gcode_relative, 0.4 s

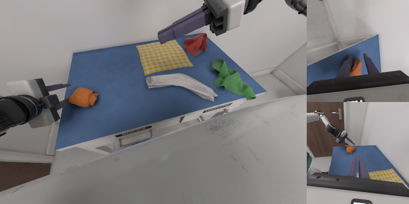R 427 -150 983, 31 84 -45, 94 -35 0, 8. L 491 222 797, 76 -11 -64, 63 -9 77, 46. Base. Head -19 58. Camera 135 -22 1137, 50 -17 -85, -32 -95 0

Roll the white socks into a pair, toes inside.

T1 G91 G1 X0.0 Y0.0 Z0.0 A0.0 B0.0 C0.0 S8.9
T2 G91 G1 X-0.3 Y12.5 Z0.1
